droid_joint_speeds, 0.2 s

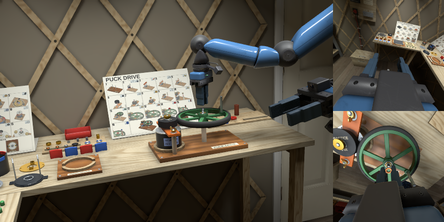R joints 0 47 59 0 -106 30, 685 -218 187, 0 0 -100, -50 -86 0, 18. L joints 25 -17 137 0 -42 0, 482 403 307, 89 41 -20, 42 -91 0, 56. Torso joints 758. Base. Camera 618 1168 531, 15 -95 -26, -99 -13 -7

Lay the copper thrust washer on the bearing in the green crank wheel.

[0.00, -0.01, -0.01, 0.00, 0.02, 0.00, 1.00, -0.01, 0.00, 0.00, -0.01, 0.00, 0.01, 0.40, 0.000, 0.000, 0.000, 0.00]
